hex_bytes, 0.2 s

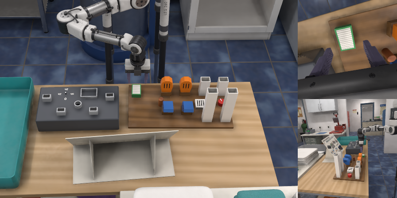R -13 1443 1352, 0 100 0, 100 0 2, 66. Base. Camera 1541, 2 76 65, 100 -3 0

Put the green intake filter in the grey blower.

7F47D68FB8027F681966F800800800
